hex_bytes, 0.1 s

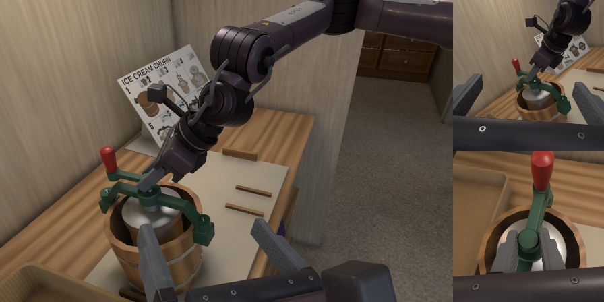R -152 354 440, -70 71 5, 7 0 100, 25. L -21 232 199, -43 7 90, 85 36 38, 110. Camera 615, -1 56 83, 100 2 0

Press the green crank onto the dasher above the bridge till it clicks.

7EE802816800800800FF4800800800800800800000
